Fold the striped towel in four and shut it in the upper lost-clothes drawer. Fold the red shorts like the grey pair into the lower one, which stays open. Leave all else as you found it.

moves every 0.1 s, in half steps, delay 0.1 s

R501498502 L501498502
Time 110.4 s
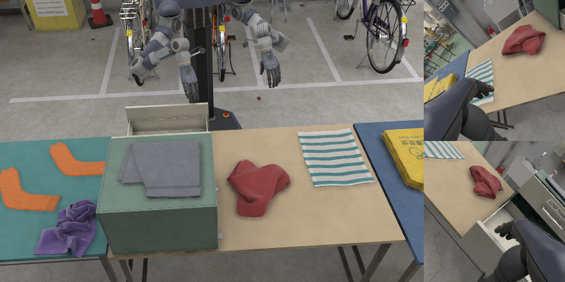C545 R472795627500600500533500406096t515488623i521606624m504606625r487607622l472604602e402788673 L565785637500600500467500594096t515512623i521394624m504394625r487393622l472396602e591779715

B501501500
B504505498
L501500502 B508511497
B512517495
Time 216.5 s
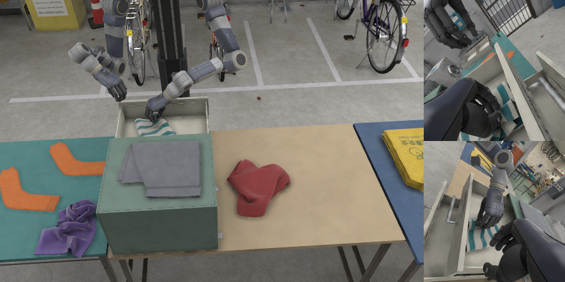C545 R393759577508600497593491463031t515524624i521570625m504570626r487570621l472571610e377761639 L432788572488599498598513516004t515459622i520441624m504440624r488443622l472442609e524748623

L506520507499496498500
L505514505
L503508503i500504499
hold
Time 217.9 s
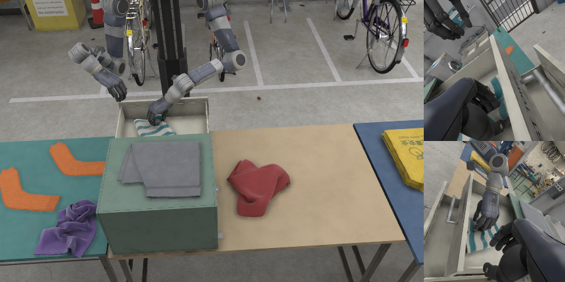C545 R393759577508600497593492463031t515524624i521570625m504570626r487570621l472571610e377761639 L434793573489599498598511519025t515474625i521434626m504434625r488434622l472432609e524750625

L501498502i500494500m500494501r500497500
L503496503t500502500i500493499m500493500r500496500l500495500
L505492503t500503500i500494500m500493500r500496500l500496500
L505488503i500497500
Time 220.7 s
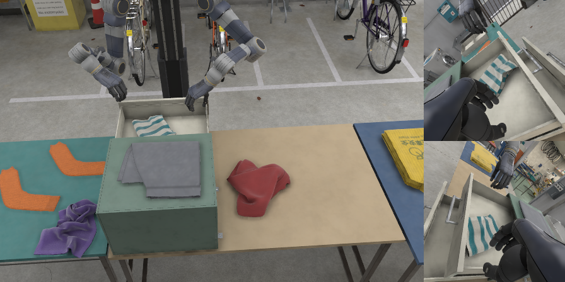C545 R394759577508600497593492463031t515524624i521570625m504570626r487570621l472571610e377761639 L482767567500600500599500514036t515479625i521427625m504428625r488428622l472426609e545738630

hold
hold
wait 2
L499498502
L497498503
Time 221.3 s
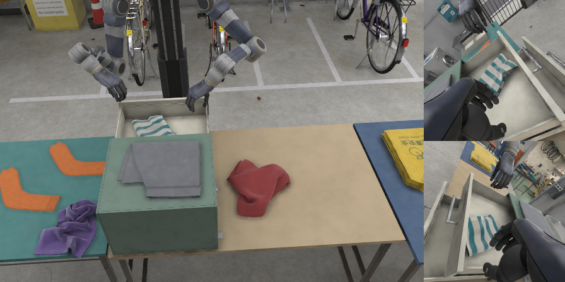C545 R394759577508600497593492463031t515524624i521570625m504570626r487570621l472571610e377761639 L482767567500600500599500514036t515479625i521427625m504428625r488428622l472426609e546737630

hold
hold
hold
L492500500499500502500
L482500497499500504500
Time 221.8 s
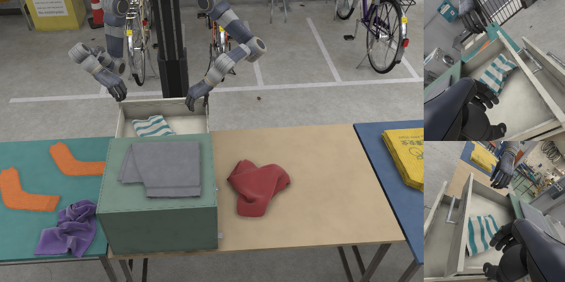C545 R394759577508600497593492463031t515524624i521570625m504570626r487570621l472571610e377761639 L481767567500600500599500514036t515479625i521427625m504428625r488428622l472426609e546737630

L473502493498500509500
L466506489499500511500
L459510487497500513500
L457512487497500513500e483512492
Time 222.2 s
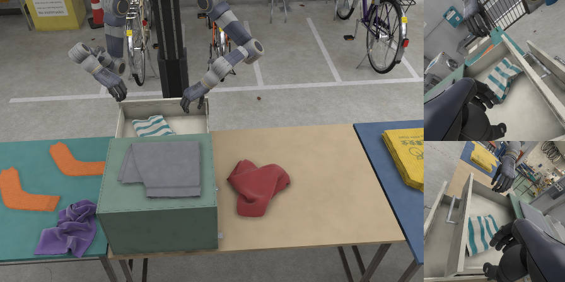C545 R394759577508600497593492463031t515524624i521570625m504570626r487570621l472571610e377761639 L475768564493600500599507514036t515479625i521427625m504428625r488428622l472426609e543739628

L457514487498498515500e482512495
L459514488496498516500
L459516488496500516500
L462520490496500516500
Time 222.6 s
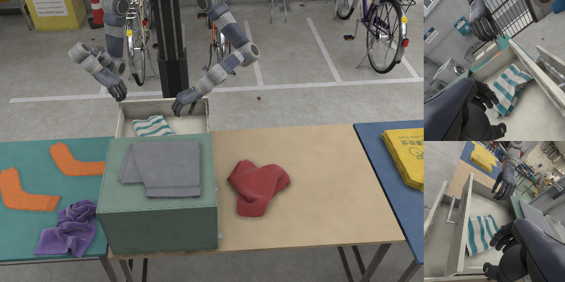C545 R394759577508600497593492463031t515524624i521570625m504570626r487570621l472571610e377761639 L465771561482598498597518514036t515479625i521427625m504428625r488428622l472426609e538742627

L464522489498500515500
L464522489497500513500
L464522489497500513500
L464524491497500513500
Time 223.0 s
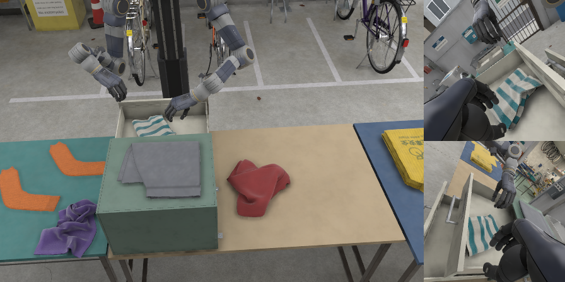C545 R394759577508600497593492463031t515524624i521570625m504570626r487570621l472571610e377761639 L456776558471596496595529514036t515479625i521427625m504428625r488428622l472426609e533746627

L464530491497500511500
L464534489497498511500
L469536492497498511500
L476538496497500511500
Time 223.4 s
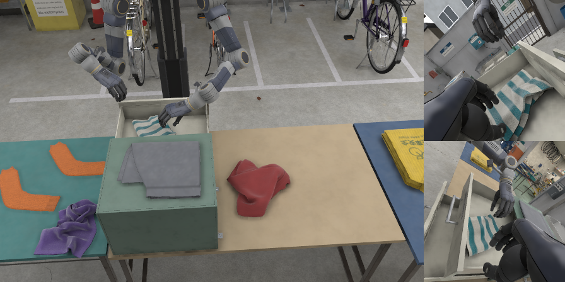C545 R393759577508600497593492463031t515524624i521570625m504570626r487570621l472571610e377761639 L447784555462592494591538514036t515479625i521427625m504428625r488428622l472426609e526750627

L487538499498500509500e487506499
L496534501
L501528502
L501520502
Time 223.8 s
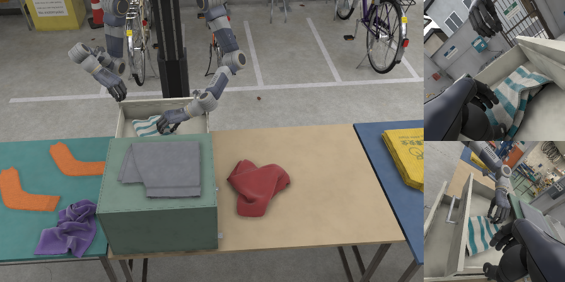C545 R393759577508600497593492463031t515524624i521570625m504570626r487570621l472571610e377761639 L445792555458591494590542513036t515478625i521427625m504428625r488428622l472426609e523751627

L501510502
hold
L501504504
Lt500503500
Lt500504500
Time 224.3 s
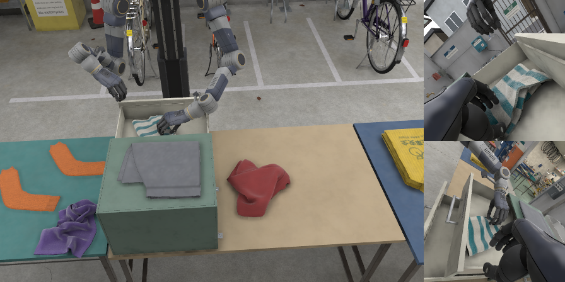C545 R394759577508600497593492463031t515524624i521570625m504570626r487570621l472571610e377761639 L445793555458591494590542514033t515476624i521427625m504428625r488428622l472426609e523751627

L499502498
L500502494t500505501
L502502491t500505501
L501502489t499506501
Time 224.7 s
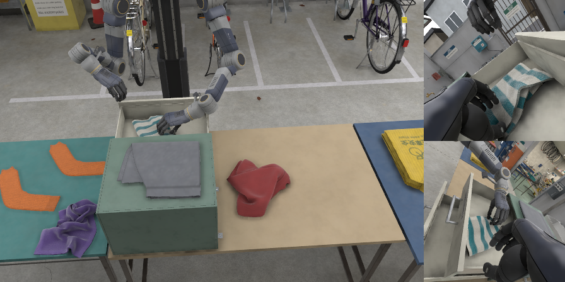C545 R393759577508600497593492463031t515524624i521570625m504570626r487570621l472571610e377761639 L445793554458591494590542513034t516477624i521427625m504428625r488428622l472426609e523751626

L500500485
L500500485t498506501
L500500485
L500500485
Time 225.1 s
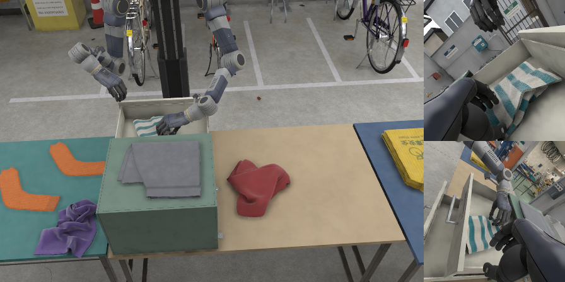C545 R393759577508600497593492463031t515524624i521570625m504570626r487570621l472571610e377761639 L445793551458591494590542514036t516478624i521427625m504428625r488428622l472426609e522750623

L500500485t498505500
L501498487
L501498489t498504500
L500498494
